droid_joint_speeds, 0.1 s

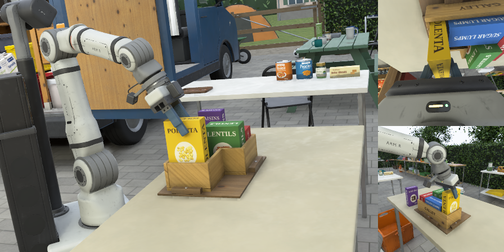R joints 67 -17 119 15 51 -31, 252 -343 165, 36 -34 -87, 68 73 0, 37. Torso joints 234. Base. Camera -139 -1410 442, 34 91 -23, 92 -37 -12

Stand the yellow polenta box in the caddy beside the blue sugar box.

[0.01, 0.02, 0.17, 0.05, -0.18, -0.07, 0.71, 0.000, 0.000, 0.000, 0.00]
